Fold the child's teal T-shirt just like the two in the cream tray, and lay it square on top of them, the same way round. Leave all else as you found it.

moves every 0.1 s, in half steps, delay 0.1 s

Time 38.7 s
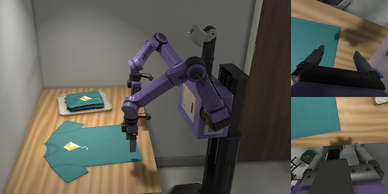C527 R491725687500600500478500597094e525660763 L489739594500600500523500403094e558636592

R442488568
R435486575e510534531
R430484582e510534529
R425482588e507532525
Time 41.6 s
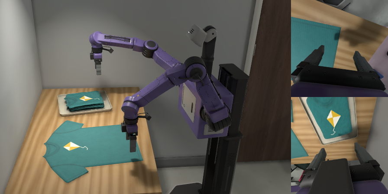C527 R429712757500600500480500598094e512671758 L489739595500600500523500403094e558636592

R504534453500530500500
R505538445500536500500
R505542441500540500500
R506548435500544500500
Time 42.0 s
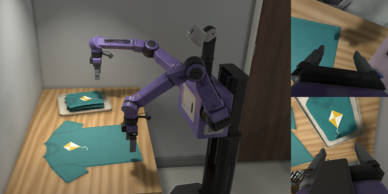C527 R430717750500600500497500600094e513671759 L489739595500600500523500403094e558636592

R505552429500546500500
R506554425500548500500
R506554425500550500500e490500487
R506556423498550500500
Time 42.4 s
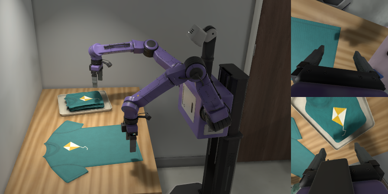C527 R431726738500600501522499598094e513670757 L489739595500600500523500403094e558636592

R506556423498550500500
R506556423498550500500
R506554425500550500500
R505552429500548500500
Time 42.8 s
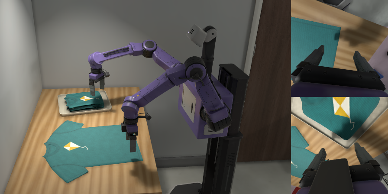C527 R432735726500600500548500587094e511670754 L489739595500600500523500403094e558636592

R506550433500544500500
R504546439500540500500e482502472
R505542443500538500500
R504536449500532500500
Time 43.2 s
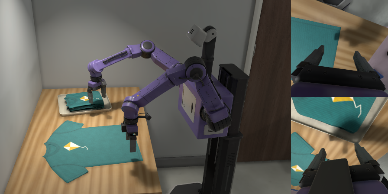C527 R432743715501600501568499573094e507669748 L489739595500600500523500403094e558636592

R505530457498528502500
R502520471498518502500
R502510486
R501502496500504500500
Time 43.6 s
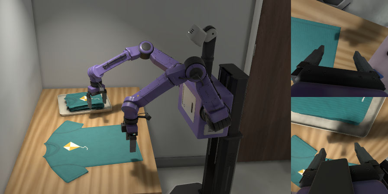C527 R433747709500600500578500562094e505669745 L489739594500600500523500403094e558636592

hold
hold
hold
R513500494500492500500
R527500490500486500500
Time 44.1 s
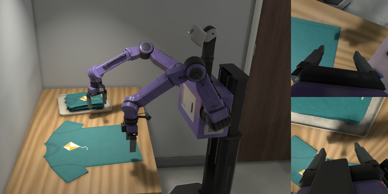C527 R433748709500600500579500561094e505669744 L489739595500600500523500403094e558636592

R541498487500478500500
R550498483500474500500
R556498481500472500500
R564498478500468500500e524492531
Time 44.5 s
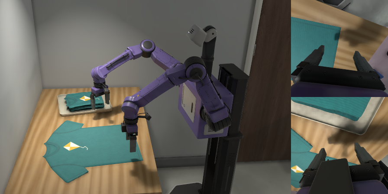C527 R439747707500600500571500570094e507667747 L489739595500600500523500403094e558636592

R567498475500466500500e524494533
R573498474500462498500
R579498474500460498500
R583498471500458498500
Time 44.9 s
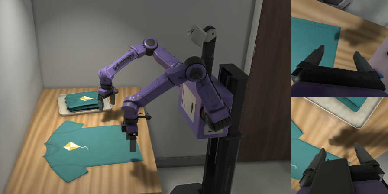C527 R450747703500600500557500582094e512665752 L489739595500600500523500403094e558636592

R585500471500458500500
R587498469500456500500e524500529
R589498470500456500500e524504529
R591498470500454498500e521504525
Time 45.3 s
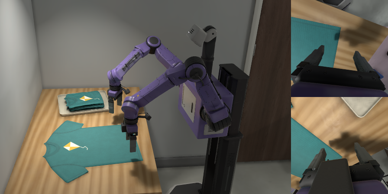C527 R464747698499600500535500593094e516664757 L489739595500600500523500403094e558636592

R591498470500454498500e519502522
R591498468500454498500e516500518
R589498468500456498500e514500514
R587500471500456498500e511500511
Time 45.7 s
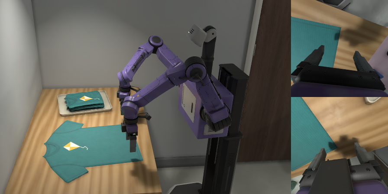C527 R478747693500600500511500599094e519664761 L489739595500600500523500403094e558636592

R583498471500458500500e509498507
R579498474500460500500e507498505
R575498474500462500500
R569498475500464498500
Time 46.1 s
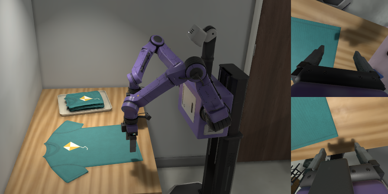C527 R491747689499600500487500599094e521664762 L489739595500600500523500403094e558636592

R564500478500468498500
R560500480500470498500
R554500483500474500500
R546500484500476500500
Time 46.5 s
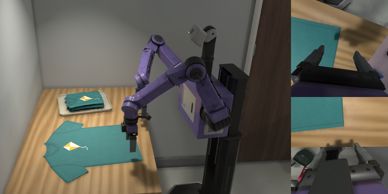C527 R502746685500600500469500595094e521663761 L489739595500600500523500403094e558636592

R531498490
hold
hold
R502500500
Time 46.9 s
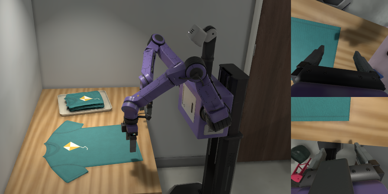C527 R507746683499600500461500592094e521662760 L489739595500600500523500403094e558636592

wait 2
B501500497
B504500489
B508500476
B512500463
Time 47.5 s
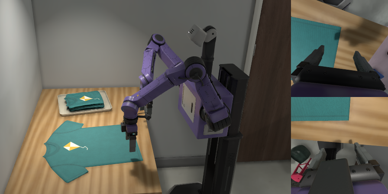C527 R507746684500600500462500593094e522662761 L488739595500600500522500402094e557636593

L496500502 B516499451
R498502502 B519499441
L499500504 B522499433
R500500502 B524498427
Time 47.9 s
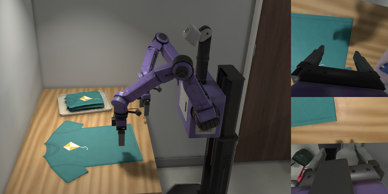C527 R504746694500600500475500597094e530662769 L474739609500600500509500400094e542636597

B525498422
R500500502 B526498420
B526498421
B526498421
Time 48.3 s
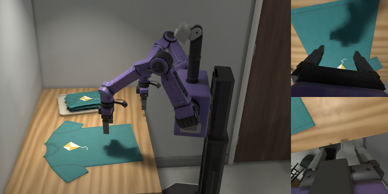C527 R504746712500600500497500600094e545662779 L456739636500600500487500401094e519636610

B525498425
B523498432
B520499440
B517499450
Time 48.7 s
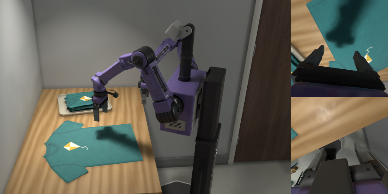C527 R507746730500600500519500598094e562662786 L444739666500600500466500406094e500636626

B513499460
B509499471
L499500496 B505499484
R499498496
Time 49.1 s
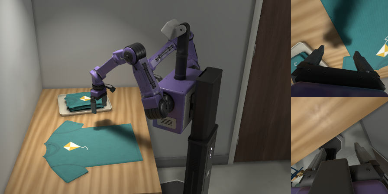C527 R511746739500600500530500595094e572662789 L440739683500600500454500411094e491636637

hold
hold
R500500500
hold
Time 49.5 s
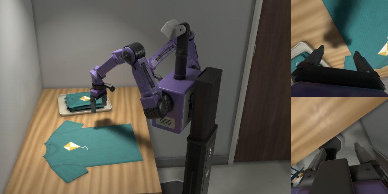C527 R511746740500600500531500595094e572662789 L440739684500600500454500411094e490636638

hold
hold
hold
R497500492500498500460 L493502495500508500460 B500500500
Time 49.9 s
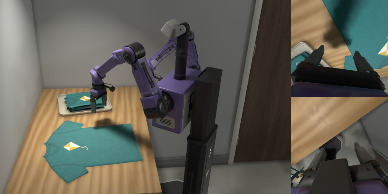C527 R511746740500600500531500595094e572662789 L440739684500600500454500411094e490636638

R496500484500496500460 L487502492500514500460
R493502477500496500465 L482504488500522500469
R490502473500494500500 L478504485500524500500
R490502471500494500500 L476504483500528500500
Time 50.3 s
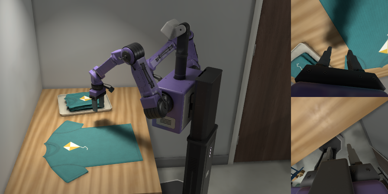C527 R510746738500600500530500595048e571661788 L438739683500600500448500414049e489636637

R488502471500494500500 L473504481500528500500
R488502469500494500500 L473506481500532500500
R487502465500492500500 L471506479500532500500
R487502461500492500500e460492485 L469506480500536500500
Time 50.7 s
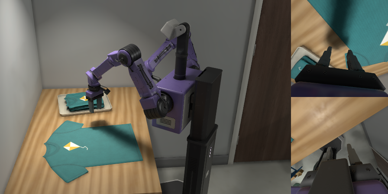C527 R509747733500600501527499596048e565658785 L434740680500600500436500424049e485637634

R487502459500492500500 L467506478500536500500
R487502459498492500500 L465508476500538500500
R486502457498490500500 L465508476500540500500
R484502456498490500500 L462506475500542502500
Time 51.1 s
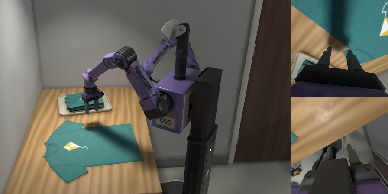C527 R507747727500600501522499597048e558656782 L429741677501600500422501438049e480639629

R484504454500490500500 L462508475500544500500
R484504452500490500500 L460508473498544500500
R484504452500490500500 L458508473498546500500
R484502452500490500500e454498472 L458508471498548500500
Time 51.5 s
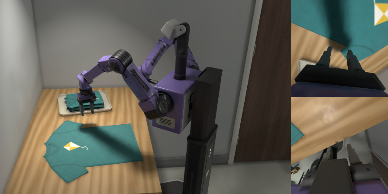C527 R504748720500600500517500599048e551654778 L423742673501600500409501458049e474642625

R483502450500490500500 L458508471500548502500
R483504448498490500500 L456508469500548500500
R481504448498488500500 L456508469500550500500
R481504448498488500500 L454508470500550500500
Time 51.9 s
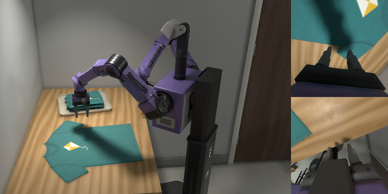C527 R501748712500600501511499599048e544654772 L416744668500600500401500484049e469646620

R481502448500488500500 L456510469500550500500
R483504446500488500500e457504463 L456508471500550502500
R483504446500488502500e457506463 L456508469500550502500
R481504446500490502500 L456508469500550500500
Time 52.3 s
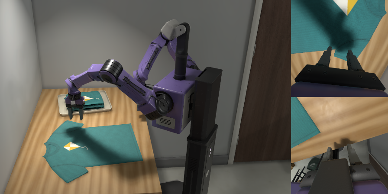C527 R498749704501600500505500600048e537653766 L409745664500600500401500512049e465651615

R481502448498490500500 L456508469500550500500
R481502448498490500500 L456510469500550500500
R483502448498488500500 L456510471500548500500
R483504450500488500500 L458508471500548500500
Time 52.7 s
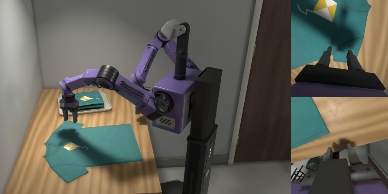C527 R495749695500600500499500600048e530654760 L402747659500600500408500539049e461656610

R483504450500488500500e467512464 L458508471500548500500
R484504452500490500500e469514466 L458508473500546500500
R484502452500490500500e471514465 L460508473500544502500
R484504454500490500500e473512465 L460508475500544502500
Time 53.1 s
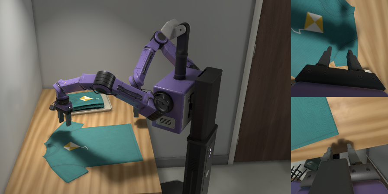C527 R493750687500600500492500600048e525656754 L395748654501600500422501562049e457662608

R484502456498490500500 L462506475500542502500
R486502457498492500500 L465506476500542500500
R487504459500492500500 L465506476500540500500
R487502461500492502500 L467506478500538500500
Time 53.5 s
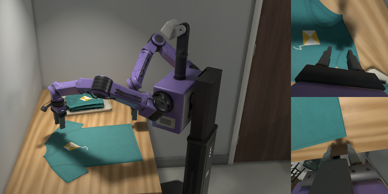C527 R490750680501600500487500599048e521658748 L389749650500600500439500579049e455667606

R487502461500492502500 L469506478500536500500
R489502463498492500500 L471506479500532500500
R489502465500492500500e483516476 L471506481500532500500
R488502469500494500500e485514480 L474504483500530502500
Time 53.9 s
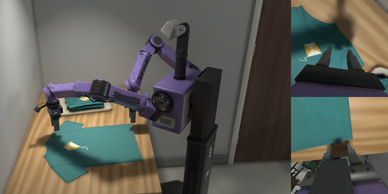C527 R488751673500600500483500598048e518659742 L383750646500600500456500590049e453671606

R490502471500494500500 L476504485500528500500
R491502475500494500500 L478504485500524500500
R493502477 L480504486500522500500
R494500485
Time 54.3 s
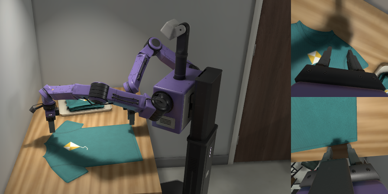C527 R486751669500600500479500598048e516661739 L379751644500600500471500596049e451675606

R497500490
hold
hold
L500500500
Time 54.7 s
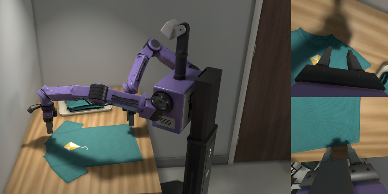C527 R486751666500600500478500598048e515662737 L378751643500600500477500597049e451676607

hold
R500506500 L500506500
R500518500 L502516502500502500500
R500532500 L506530503
R500544500 L508544503
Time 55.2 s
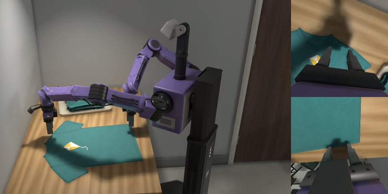C527 R486753666500600500478500598048e515662737 L378753643500600500477500597049e450676607

R500548500e485524496 L508550503
R500548500 L508550503
R500542500 L506542503
R500538500 L504536501
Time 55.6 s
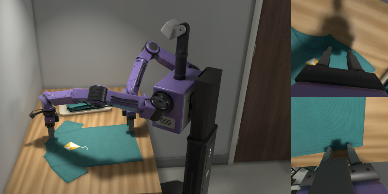C527 R485760666500600500478500598048e513665735 L379760643500600500478500598049e450678607

R500530500 L502528500
R500524500 L502524500
R500516500 L500518500
R500510500 L500512502
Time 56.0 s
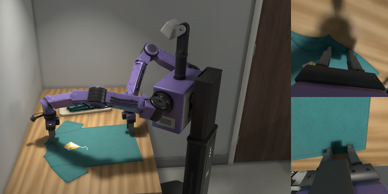C527 R485765666500600500478500598048e511668734 L379765643500600500478500598049e449680607

R500506500 L500506502
hold
hold
R500504500500498500497 L500504500500500500497
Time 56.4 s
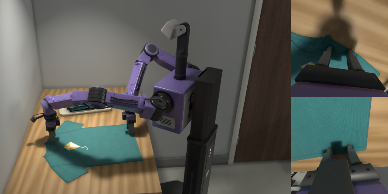C527 R485766666500600500478500598048e511668734 L379766643500600500478500598049e449681608

hold
R500504502500500500497 L500504500500500500497
R500504502500500500500
R500504502500500500497 L500504500500500500497
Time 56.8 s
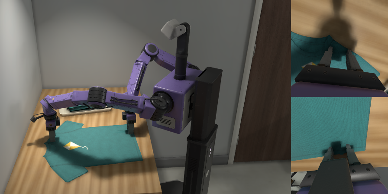C527 R485766666500600500478500597043e511668734 L379766643500600500478500598044e449681608

hold
R500504500500500500497 L500504500500500500497
hold
R500504500500500500497 L498504500500500500497
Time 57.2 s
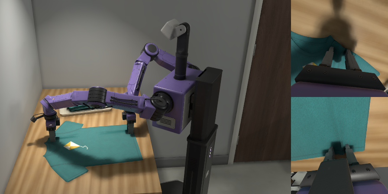C527 R485766666500600500478500597038e511668734 L380766643500600500478500598039e449681607

hold
R500504500500500500497 L498504500500500500497
hold
R500504502500500500497 L500504500500500500497
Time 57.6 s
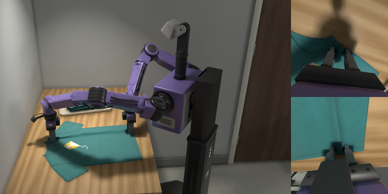C527 R485766666500600500478500597033e511668734 L379766643500600500478500598033e449681608

hold
R500504502500500500497 L500504500500500500497
hold
R500504500500500500497 L500504500500500500497
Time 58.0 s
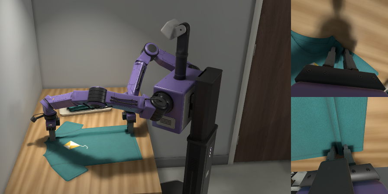C527 R485766666500600500478500598027e511668734 L379766643500600500478500598028e449681607

hold
R500504500502500498497 L500504500500500500497
hold
R500506500500500500497 L498504500500500500497
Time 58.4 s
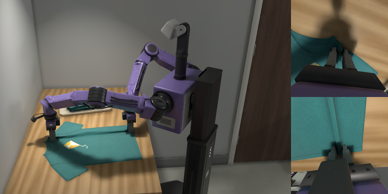C527 R485766666500600500478500598022e511668734 L380766644499600500478500598022e449681607

R500504500500500500500
R500504502500500500497 L498504500500500500497
hold
R500504500500500500497 L500504498500500500497
